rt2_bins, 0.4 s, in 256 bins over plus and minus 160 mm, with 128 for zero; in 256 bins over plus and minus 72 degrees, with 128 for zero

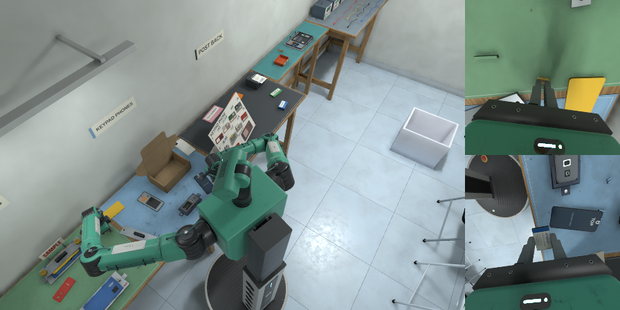R 417 -105 119, 0 -1 -100, 96 27 0, 34. L 605 518 14, -1 -12 -99, 100 -4 0, 7. Base. Camera -413 391 1622, 49 -37 -79, -62 -78 -2

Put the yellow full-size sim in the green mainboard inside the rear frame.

0 128 128 128 128 128 128 182 131 121 128 128 128 152 235 128 128 128
